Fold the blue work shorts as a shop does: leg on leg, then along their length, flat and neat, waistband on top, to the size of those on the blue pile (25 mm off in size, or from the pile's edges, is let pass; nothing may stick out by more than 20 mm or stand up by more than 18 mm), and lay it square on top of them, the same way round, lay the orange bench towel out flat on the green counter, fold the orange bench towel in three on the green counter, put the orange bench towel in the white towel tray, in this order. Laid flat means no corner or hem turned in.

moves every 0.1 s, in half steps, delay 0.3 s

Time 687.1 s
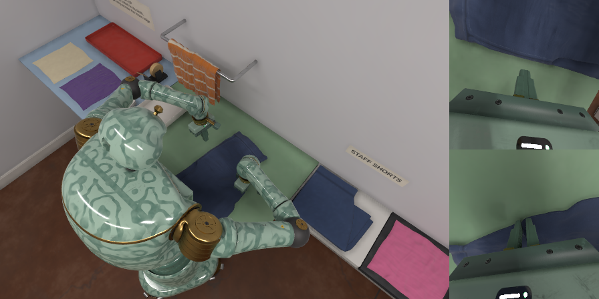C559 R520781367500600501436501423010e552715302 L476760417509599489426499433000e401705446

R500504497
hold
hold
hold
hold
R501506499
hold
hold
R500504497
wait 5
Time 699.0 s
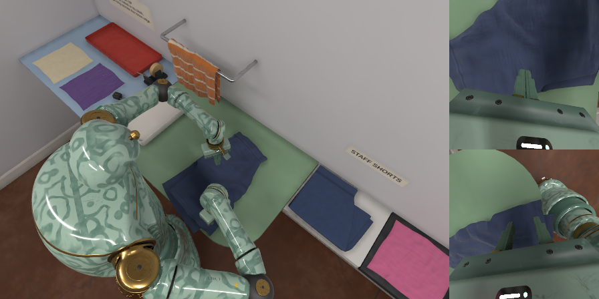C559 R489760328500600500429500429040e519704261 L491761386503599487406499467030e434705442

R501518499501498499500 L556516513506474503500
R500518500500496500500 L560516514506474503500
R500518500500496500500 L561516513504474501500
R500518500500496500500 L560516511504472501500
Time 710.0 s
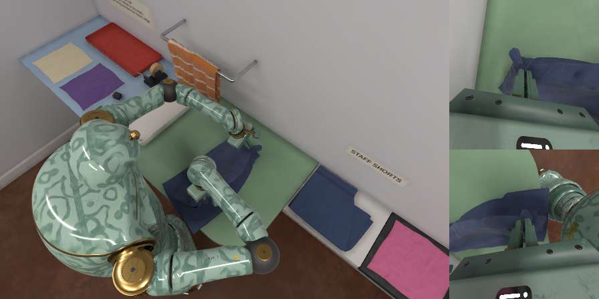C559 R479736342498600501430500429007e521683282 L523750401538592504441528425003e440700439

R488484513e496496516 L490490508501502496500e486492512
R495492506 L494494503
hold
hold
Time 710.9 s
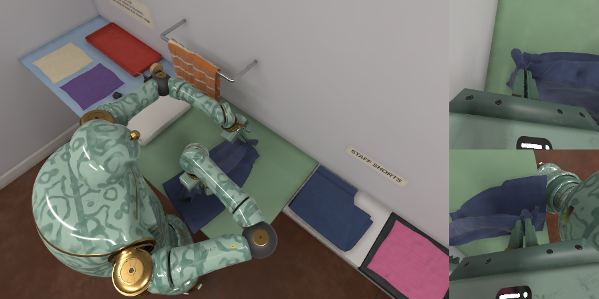C559 R473728349497600503429500429007e520678289 L520745406545589505440534428003e434698444

hold
R494494503 L496496504501502499500
R489488509500500503500 L493492507
R484480518502500504500 L488486513501500496500
R478474524503500503500 L484480515503500494500
R472470528503500503500 L481478518503502494500
R470470533504500504500 L480478522501502493500
R469472534504500504500 L477482525502502491500
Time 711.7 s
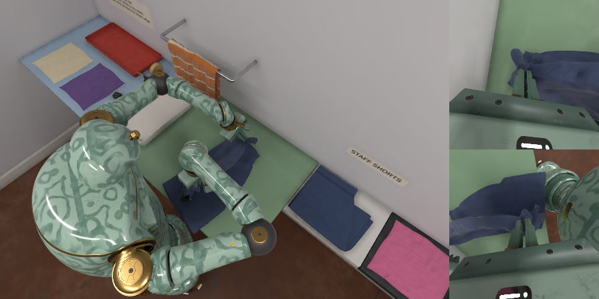C559 R471725351495600504429499429007e518675293 L518743408547588506440536429003e431697446

R468476536503502506500 L476484524504502493500
R468480536503500506500 L478486524504502493500
R468484536504500504500e483502536 L478490524503502494500
R466490537 L476494524503502494500
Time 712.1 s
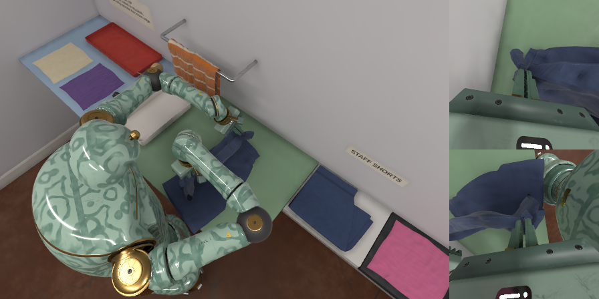C559 R464719359492599507429499429007e515671301 L514739413552585506441541430003e423696450

R465494538503500503500 L474494525503502494500
R462494541 L474494528501502496500
R461494543503500503500 L474496528501500496500
R461496543 L474498525503500494500
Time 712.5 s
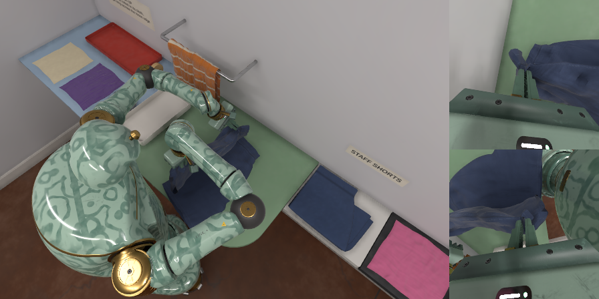C559 R457717367489599508429498430007e510671309 L509737418556583507442545432003e415695453

R461496540503500503500 L474498525503502494500
R465498536 L476496527501502496500
R470498533 L477498525501502496500
R476504527503500503500e480514525 L478504524
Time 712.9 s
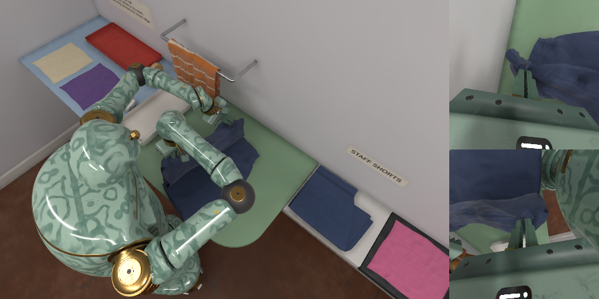C559 R449716376488599510429498430007e504670319 L503736424559580508443548433003e405695456

R478512524e484522521 L480512522500500497500
R481526521503500503500 L481526521
R483538519503500503500 L480538519
R485544513503500503500 L481544518
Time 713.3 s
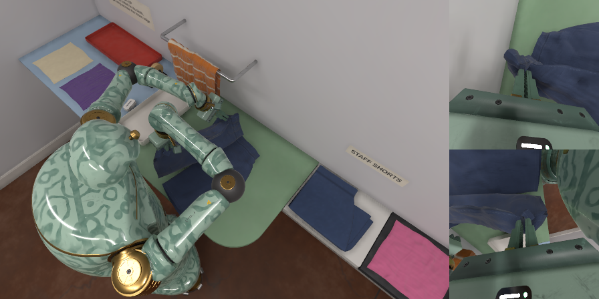C559 R443717383486598511429498429007e499672325 L498737430561579507444550434003e397694457

R489542509 L487542515
R493532505501500501500 L491534510
R497522503501500501500 L495524506
R499512501 L496512502501500501500
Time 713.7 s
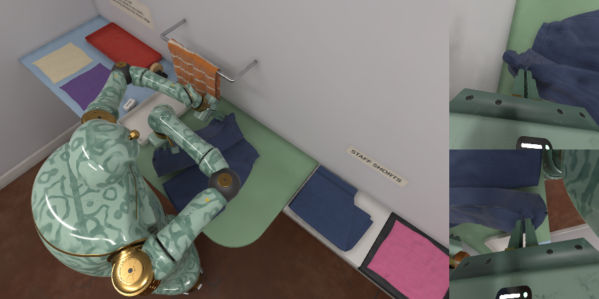C559 R439725387485598512429498429007e497679327 L495745434562578507444550434003e392696456

hold
hold
R499498499 L500498500
hold
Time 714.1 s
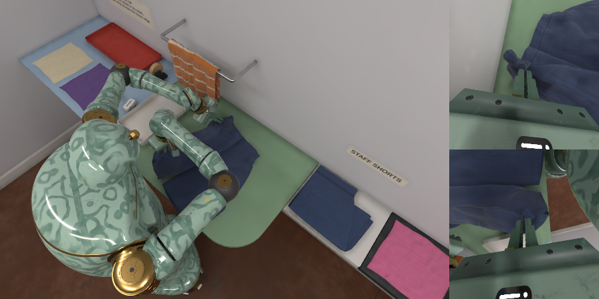C559 R439729388484598513429498429007e497682327 L493750436561579507444550434003e391697456

hold
hold
hold
hold
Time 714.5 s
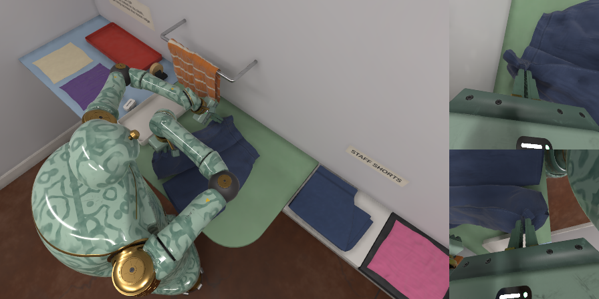C559 R439729388484598513429498429007e497682328 L493750436561579507444550434003e391697456

hold
hold
R500492500503500503500 L500502497504500498500
R503484500504500504500 L498502496507498498500
R503482500504500504500 L497502494508496497500
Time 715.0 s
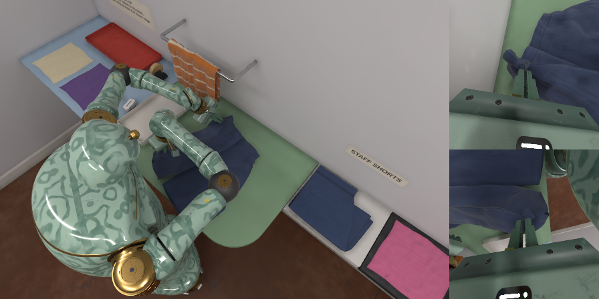C559 R439729388484598513429498429007e497682328 L494750436561579507444550434003e391697456

R501482501503500506500 L497502494508498497500
R501482501503500506500 L497504494507498498500
R503484500504500504500 L498504496508498500500
R501490499 L500500497506498500500
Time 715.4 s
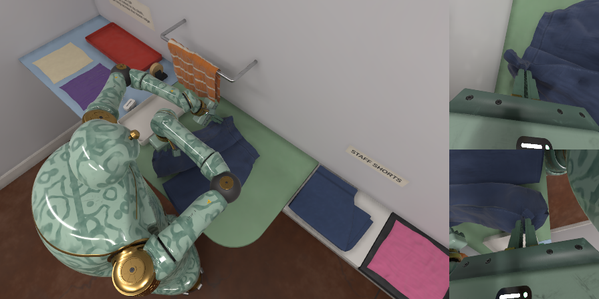C559 R439726388482597516429498429007e498682326 L493751435563577512446554436003e392698456

L499498499
R497498500
hold
hold
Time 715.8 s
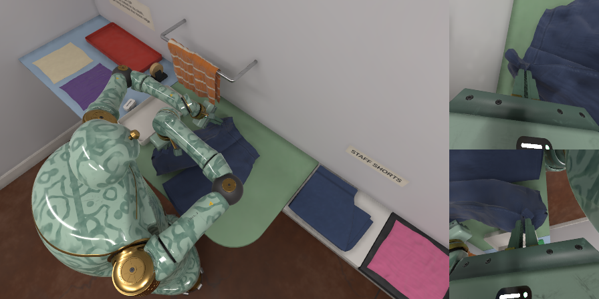C559 R440724388479596518429498429007e499681325 L493751434563576516447557437003e393699456

B499503500
B496510500
B491518500
B488525500
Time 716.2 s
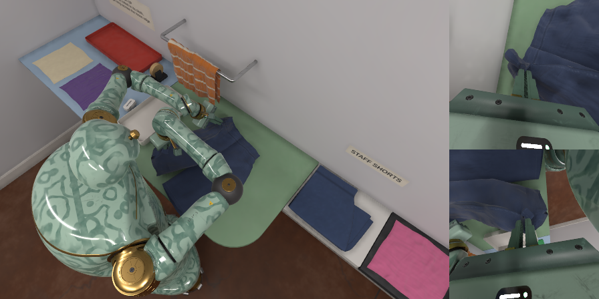C559 R440724388479596518429498429007e499681325 L493751434563576516447557437003e392699456

B486530501
B484533501
B484534500
B485533500
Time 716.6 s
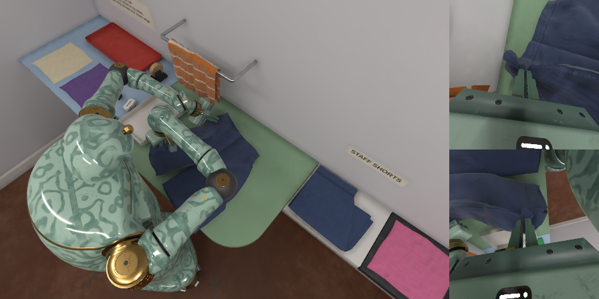C559 R432724395479596518429498429007e490681333 L485751441563576516447557437003e384699463

B487528501
B489522501
B493514500
hold
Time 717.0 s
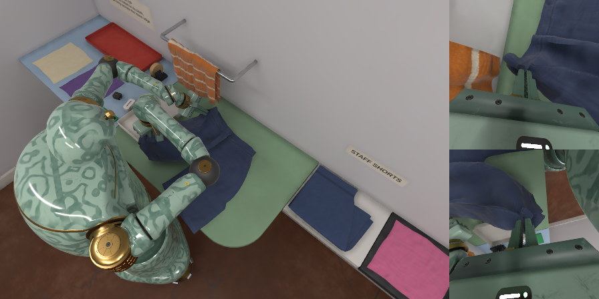C559 R420724405479596518430498429007e478681343 L473751451563576516447557437003e371699473

hold
hold
hold
hold
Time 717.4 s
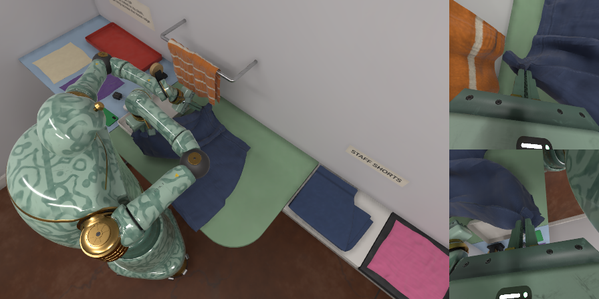C559 R415724409480596518430498429007e475681345 L468751455563576516447557437003e368699476

hold
hold
hold
hold
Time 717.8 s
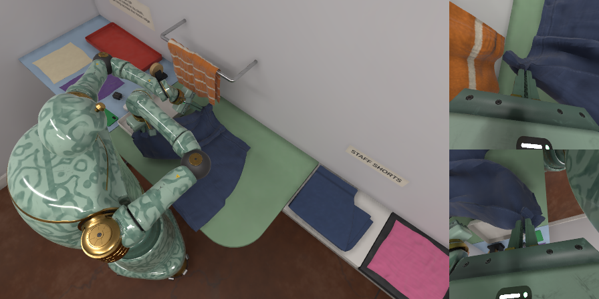C559 R416724408479596518430498429007e475681345 L469751454563576516447557437003e368699476

hold
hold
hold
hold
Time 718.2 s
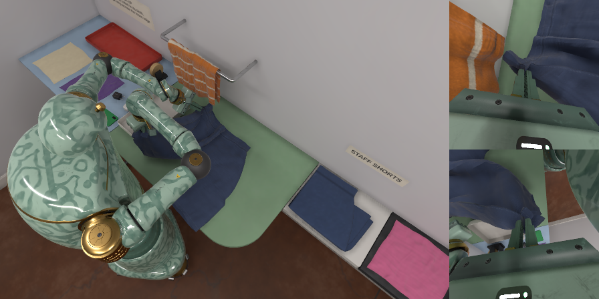C559 R416724408479596518430498429007e475681345 L469751454563576516447557437003e368699476

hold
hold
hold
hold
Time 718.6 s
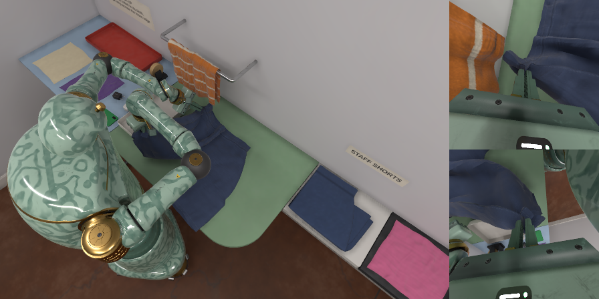C559 R416724408479596518430498429007e475681345 L469751454563576516447557437003e368699476

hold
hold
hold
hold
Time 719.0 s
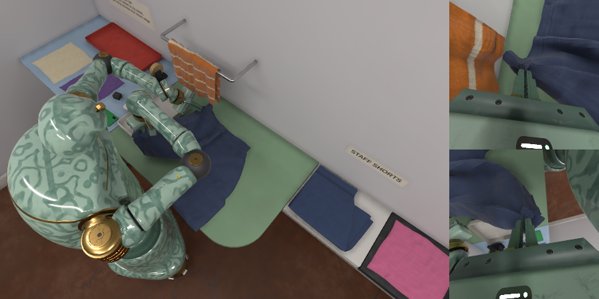C559 R416724408479596518430498429007e475681345 L469751454563576516447557437003e368699476

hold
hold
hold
R501496499 L498502496497500500500
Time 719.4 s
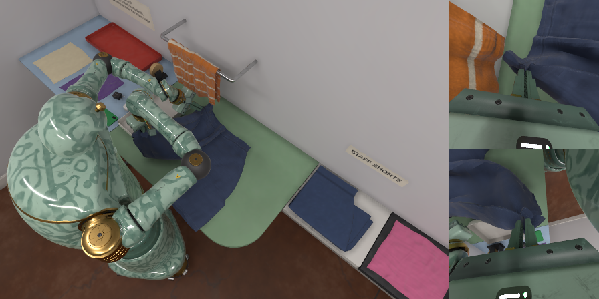C559 R416724408479596518430498429007e475681345 L469751454563576516447557437003e368699476

R503494497499500499500 L497506494493502502500
R507492495497500497500 L495512493492502503500
R510490495497500494500 L495516490487502505500
R511488494495500493500 L495520487485504505500
R511488494494500495500 L495520487482504505500
R511488494494500495500 L495520487482504505500
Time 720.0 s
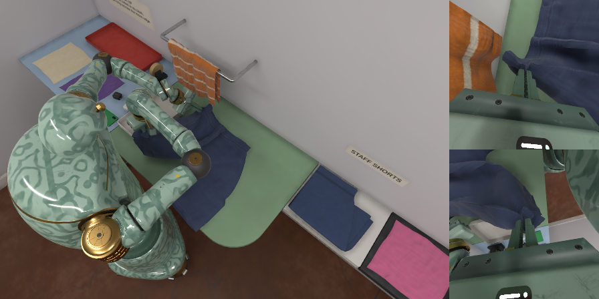C559 R417723408481597516429498429007e475679345 L468754453561578512446553435003e368699476

R511488494496500496500 L494518489485504505500
R507490495497500497500 L495512490489504503500
R506494497497500497500 L497508494493502502500
hold
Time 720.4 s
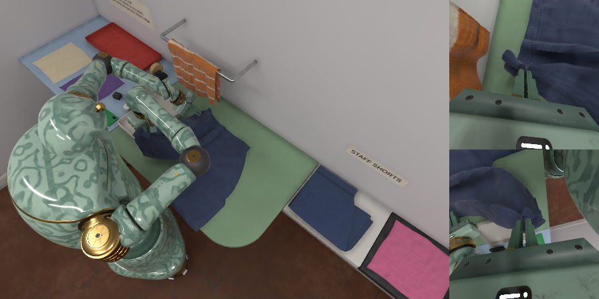C559 R419720407485598512429498429007e475675345 L467758451558581500442542430003e367700475

hold
R499498499
hold
hold
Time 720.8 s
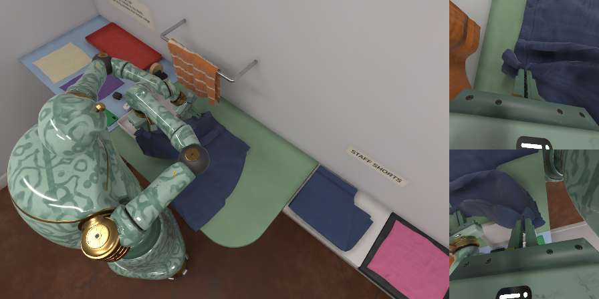C559 R421719406487599511429498429007e475674345 L467760450557582495440538429003e367700475

B502495500
B508484500
B514471500
B518461500
B520458499
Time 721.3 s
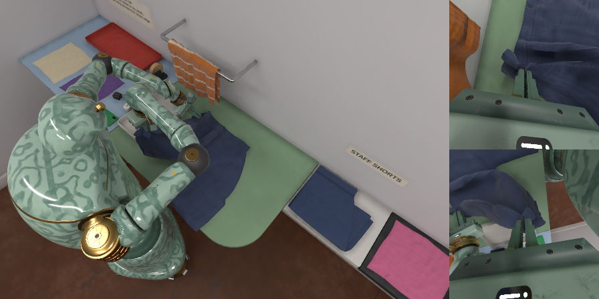C559 R421719406487599511429498429007e477673343 L468760449558582495440538429003e370700473

L500498497 B518461499
B514470500
B508483500
hold
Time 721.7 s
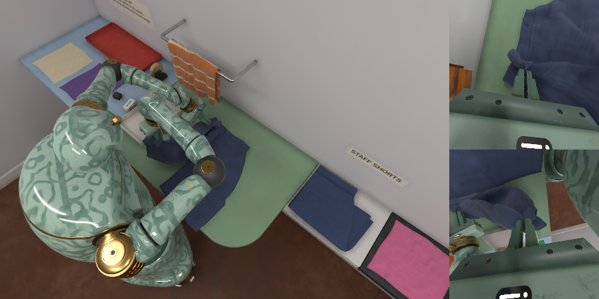C559 R436719393486598511429498429007e492673331 L483760436557582495440538429003e385700461

hold
hold
hold
hold
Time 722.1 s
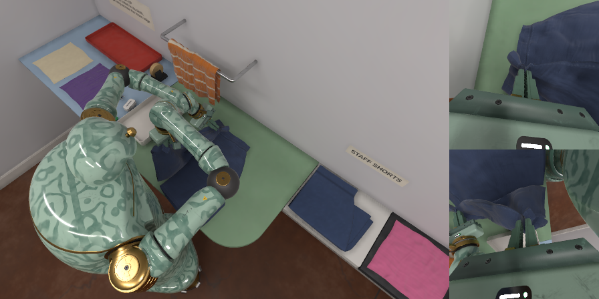C559 R442719389486598511429498429007e496673328 L488760432557582495440538429003e388700458

hold
hold
hold
hold
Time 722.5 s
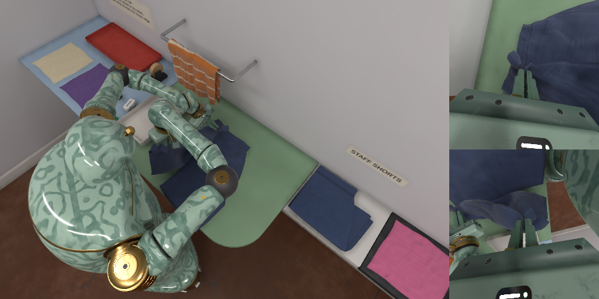C559 R441719389486598511429498430007e495673328 L488760432557582495440538429003e388700458

hold
hold
hold
hold
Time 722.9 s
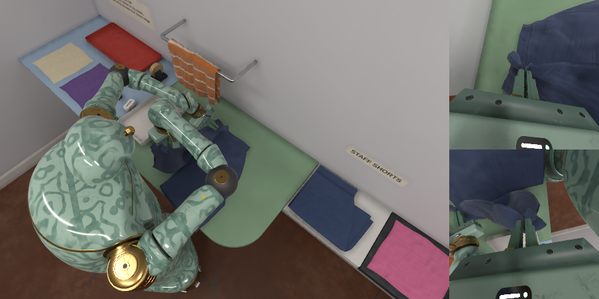C559 R441719389487598511429498429007e495673328 L488760432557582495440538429003e388700458

hold
hold
hold
hold
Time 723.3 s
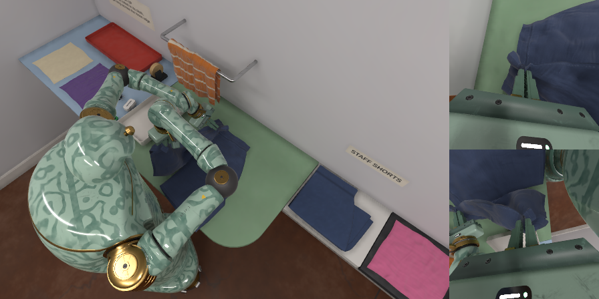C559 R441719389487598511429498429007e495673328 L488760432557582495440538429003e388700458

R504500493 L501498496499500501500
R509502484499500499500 L504498493499498501500
R514504475497500497500 L508500488497498503500
R518506468497498494500 L512500484496498504500
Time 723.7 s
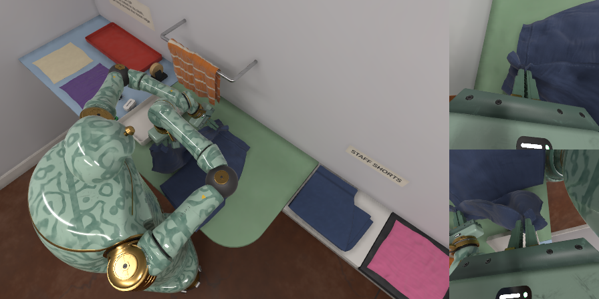C559 R441719389487598511429498429007e496673327 L488760432557582495440538429003e389700458

R521510462497498494500 L515500481495496506500
R524512459494498495500 L515500478493496507500
R525514458494498495500 L515500478495496509500
R525514461494498495500 L516498479495496509500
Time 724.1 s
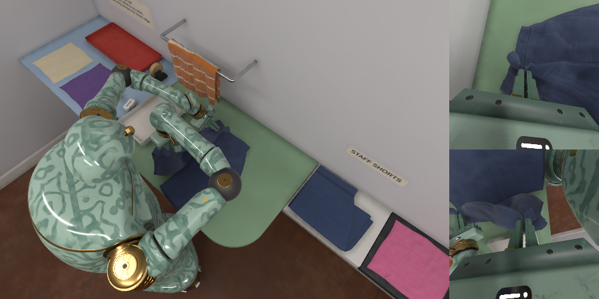C559 R445721383489599509430499429007e500673323 L490760430555583494440534427003e393701458

R525516461494498495500 L516500479493496507500
R524518462494498495500 L515500481493496507500
R522518464495498493500e517510478 L515500481495494506500
R522520464495500493500 L515500481495496506500
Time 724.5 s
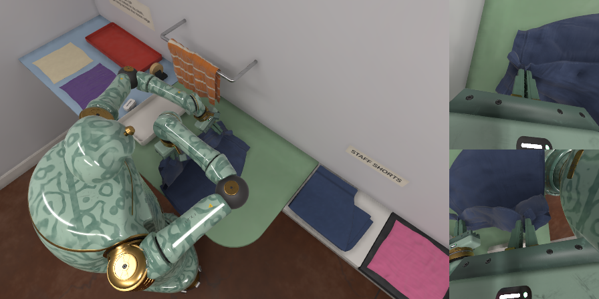C559 R451724375493600505431499428007e504672317 L493760425550586492441527424003e400702457

R522520464494500495500 L515502481493496507500
R521520465494498495500 L515500484495496509500
R520522467496498496500 L513502482496496507500
R520524469497498497500 L515502484496494507500
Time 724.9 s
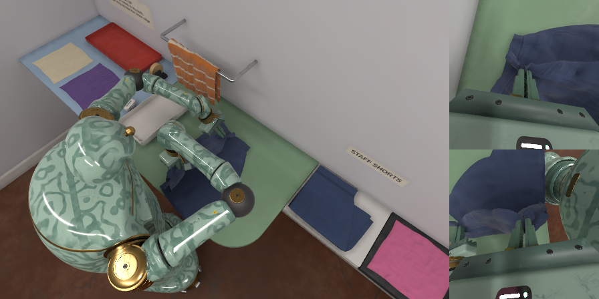C559 R456729367498600502431500428007e508674312 L497760421545588489442520421003e406703456

R518526471497498497500 L515504484498494509500
R520528469497498497500 L515504484499494507500
R518530471498496496500 L515506484499494507500
R517532472498498496500 L513506485498494509500
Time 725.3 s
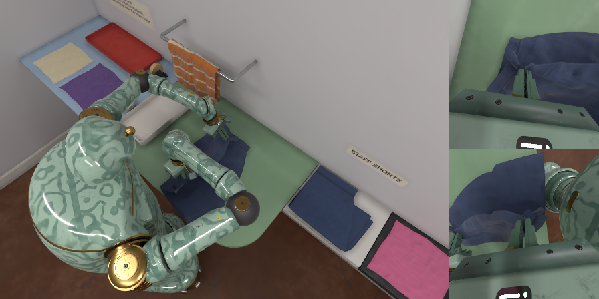C559 R460734360501600499432500426007e511676307 L500761417540591488444514418003e412704454

R517534472497498497500 L513508485498494509500
R519534474497498497500e507532477 L513508485498494509500
R517536475497498497500 L513508485498494509500
R516538477497498497500 L512508487499494507500
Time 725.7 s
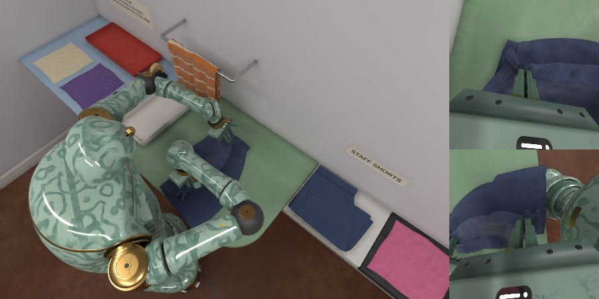C559 R465741354503600498434500425007e513681302 L503763414535593489447510416003e419705451

R515536478497498497500 L511510488499496507500
R512530481497498497500 L509508490497496506500
R508524485 L507506493499496504500
R504516493 L505504494500498503500
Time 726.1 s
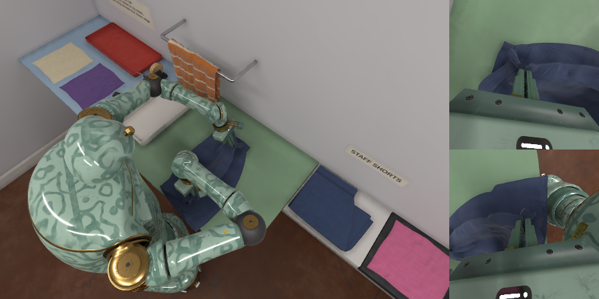C559 R469749348505600496435500424007e515688297 L506765411529595489451505413003e425705448

R501508496
hold
R500498500
hold
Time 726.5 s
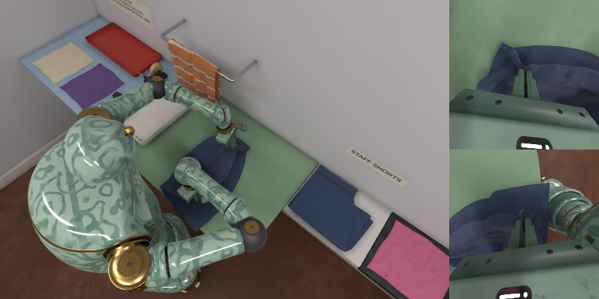C559 R470754346506600495435500424007e515691295 L508766410527596489452503412003e427705447

hold
hold
R501504496500498500500 L501500496499498501500
R504508493 L504500493500498503500
R508512488500498500500 L508502491502498504500
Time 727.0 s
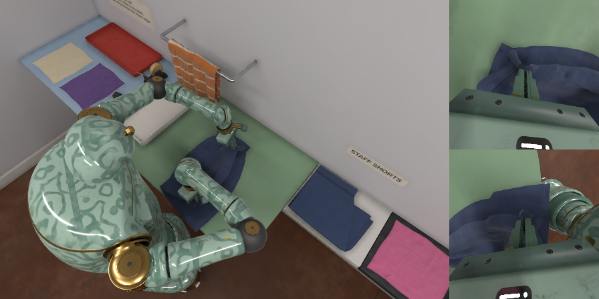C559 R471754346506600495435500424007e515691295 L508766410527596489452503412003e427705447

R512518487501496501500 L512504490502496507500
R515522484501496501500 L514506488502494507500
R515526481501496501500 L513508485503494508500
R513528482501494501500 L513512485502494510500
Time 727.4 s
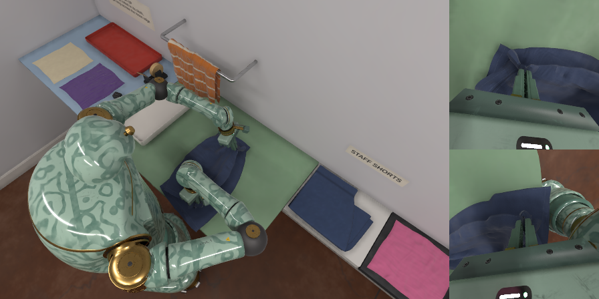C559 R473757344506600495437500422007e516694291 L510767408523597490454502411003e431705444

R513528482500494503500 L512512487500494508500
R513528485501494501500 L512512487500494508500
R512530487501496501500e497534468 L511514488503494508500
R511530485501496501500 L511516488503496508500
